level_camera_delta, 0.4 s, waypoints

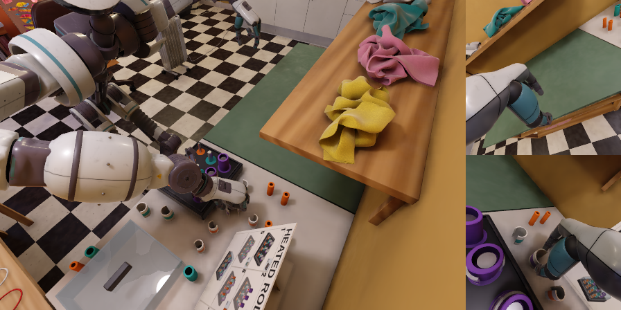R -26 674 324, 1 100 -1, 100 -1 -5, 22, tips 22 29 153, 22 88 155, 9 54 89. L 52 482 1038, 0 100 1, -87 0 50, 34, tips 21 -21 153, 21 -95 155, 9 -54 93. Base. Camera 722, -3 78 62, 100 3 0

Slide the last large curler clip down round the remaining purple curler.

R495456531500517500485t501512498i501488498m500500494 L500500500500500500501t500500500i500499500m500500500 B500500500
